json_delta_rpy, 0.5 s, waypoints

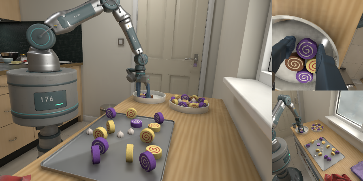R 169 538 23, 0 -1 -100, -88 -48 0, 55. Base. Camera 1081 -135 335, -79 56 -23, 57 82 3

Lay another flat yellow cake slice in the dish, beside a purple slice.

{"arm": {"position": {"x": -1.1, "y": -0.8, "z": 10.8}, "grip": 0.63}, "base": {"forward": 0.1, "left": -0.1, "turn_left": 0.0}}
